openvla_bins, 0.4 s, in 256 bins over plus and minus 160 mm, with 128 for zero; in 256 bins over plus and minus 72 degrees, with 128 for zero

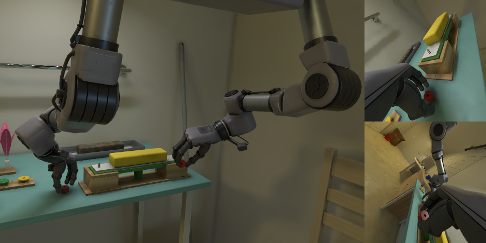R 3 124 926, -53 78 32, -79 -33 -51, 18, tips 15 31 124, 22 64 125, 5 63 125, -12 43 56, -28 40 50. L -363 195 930, -10 95 28, -23 25 -94, 39, tips 15 -20 124, 23 -74 126, 5 -74 125, -11 -40 67, -27 -38 60. Base. Camera 431, 7 -98 -20

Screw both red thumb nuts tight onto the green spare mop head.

128 128 128 128 128 128 7 128 128 128 128 128 128 128 128 128 128 128 128 128 128 128 128 133 129 128 128 128 97 128 126 128 128 129 128 128 130 128 128 128 128 128 128 128 128 128 128
